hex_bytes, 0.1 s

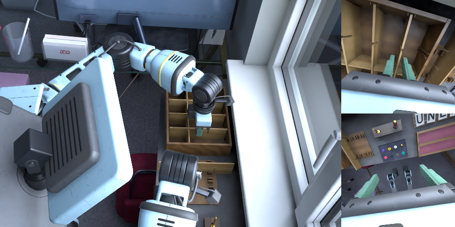R 70 969 452, 0 100 0, 1 0 -100, 110. L 176 1169 853, 0 100 1, 1 1 -100, 21. Base. Camera 1228, 6 79 61, 100 -7 0

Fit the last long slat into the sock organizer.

80080080080080080000080180975F800800800CF8800800800
